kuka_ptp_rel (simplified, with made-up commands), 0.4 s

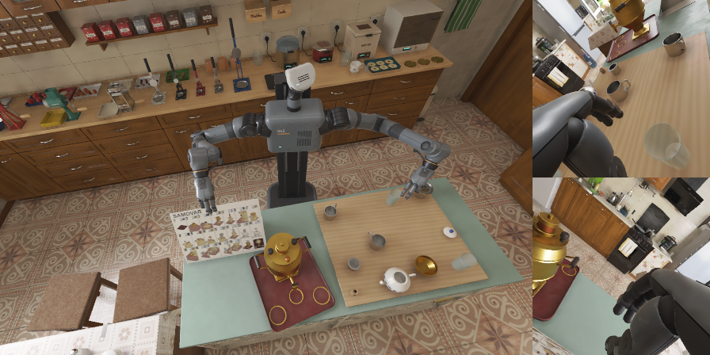R joints -5 73 28 130 73 -75 22, 503 -372 344, 18 3 -98, 97 17 18, 28, tips 17 25 123, 26 69 125, 6 69 124, -13 40 66. L joints -32 56 49 107 98 -88 -53, 332 568 170, 1 0 -100, -77 64 -1, 96, tips 17 12 122, 29 -105 124, 6 -106 124, -13 -40 67. Torso joints 613. Base. Camera 1034 -65 1238, -60 -7 -80, -1 100 -8

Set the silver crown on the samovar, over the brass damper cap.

R: PTP_REL {A1 -0.04, A2 -0.04, A3 0.07, A4 0.02, A5 0.01, A6 -0.03, A7 -0.02}
R: GRIP(27.7)
L: PTP_REL {A1 3.31, A2 3.50, A3 1.01, A4 -22.75, A5 -0.19, A6 -5.49, A7 -16.91}
